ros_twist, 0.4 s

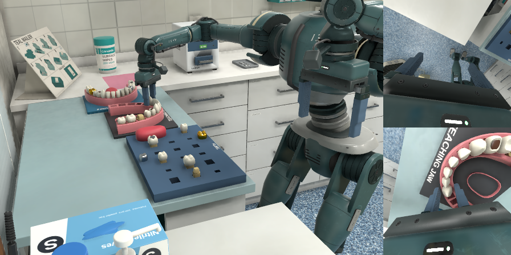R 391 -494 59, 0 1 -100, 85 53 1, 34. L 391 329 251, 0 0 -100, 0 -100 0, 110. Base. Camera 953 765 530, -47 -79 -40, -85 52 -3

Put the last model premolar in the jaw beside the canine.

right_twist: {linear: {x: 0.000, y: 0.005, z: 0.078}, angular: {x: 0.00, y: 0.00, z: -0.02}}
right_gripper: {position: 0.034}
left_twist: {linear: {x: 0.000, y: 0.000, z: 0.000}, angular: {x: 0.00, y: 0.00, z: 0.00}}
left_gripper: {position: 0.110}
cmd_vel: {linear: {x: 0.000, y: 0.000}, angular: {z: 0.000}}
